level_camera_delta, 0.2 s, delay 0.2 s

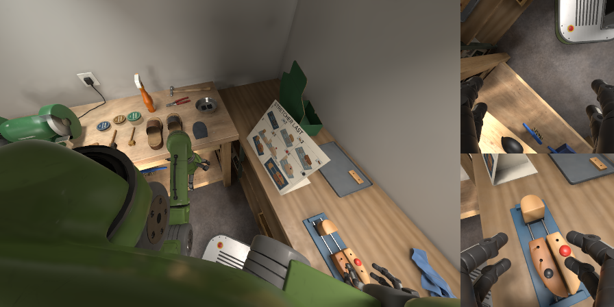R 432 635 -38, 1 70 72, 100 0 -1, 70, tips 18 -43 145, 18 43 145, -18 43 145, -18 -43 145. L -159 671 336, 7 100 2, -45 5 -89, 126, tips 18 74 147, 18 -74 147, -18 -74 147, -18 74 147. Base. Camera 1591, 0 83 56, 100 0 0

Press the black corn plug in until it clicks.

done
